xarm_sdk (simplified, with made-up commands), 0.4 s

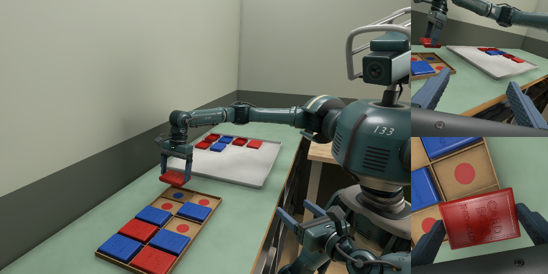R 598 -345 93, 17 12 -98, 59 -81 0, 98. L 382 46 142, 0 -100 0, -100 0 0, 80. Base. Camera 817 484 549, -36 -87 -34, -92 38 0
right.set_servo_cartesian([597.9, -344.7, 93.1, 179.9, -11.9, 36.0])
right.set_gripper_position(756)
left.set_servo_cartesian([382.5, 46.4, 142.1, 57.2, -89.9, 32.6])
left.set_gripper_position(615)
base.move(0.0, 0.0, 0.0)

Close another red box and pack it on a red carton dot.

right.set_servo_cartesian([612.9, -318.1, 90.6, 179.4, -12.0, 42.3])
right.set_gripper_position(671)
left.set_servo_cartesian([382.4, 46.5, 142.0, 52.8, -89.9, 37.0])
base.move(0.1, 0.0, 0.0)
